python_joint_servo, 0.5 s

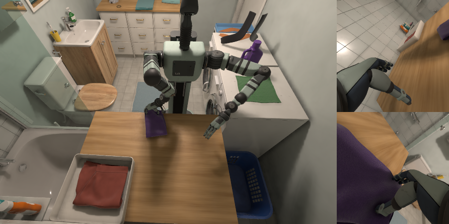R joints 112 -3 37 135 66 -5 124, 288 -219 843, 0 -1 -100, -3 -100 1, 80, tips 13 -6 103, 17 83 106, 3 90 105, -10 90 102. L joints 94 70 70 120 11 8 -94, 506 160 960, 32 -30 -90, -65 63 -43, 81, tips 12 10 103, 18 -89 104, 3 -89 106, -10 -90 102. Torso joints 741. Base. Camera 974 -80 1821, -58 -1 -81, -2 100 0
right.servo_j([1.959, -0.059, 0.648, 2.361, 1.151, -0.088, 2.159])
right.gripper.move(0.080)
right.move_thumb(0.013, -0.006, 0.103)
right.move_index(0.017, 0.083, 0.106)
right.move_middle(0.003, 0.090, 0.105)
right.move_ring(-0.010, 0.090, 0.102)
left.servo_j([1.636, 1.215, 1.219, 2.096, 0.200, 0.145, -1.646])
left.gripper.move(0.081)
left.move_thumb(0.012, 0.010, 0.103)
left.move_index(0.018, -0.089, 0.104)
left.move_middle(0.003, -0.089, 0.106)
left.move_ring(-0.010, -0.090, 0.102)
torso.move(0.741)
base.move(0.000, 0.000, 0.000)

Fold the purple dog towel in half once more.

right.servo_j([1.948, -0.069, 0.652, 2.379, 1.149, -0.079, 2.193])
right.gripper.move(0.079)
right.move_thumb(0.014, -0.006, 0.103)
right.move_index(0.017, 0.082, 0.106)
left.servo_j([1.637, 1.216, 1.219, 2.097, 0.200, 0.145, -1.646])
left.move_thumb(0.012, 0.011, 0.104)
left.move_middle(0.003, -0.090, 0.106)
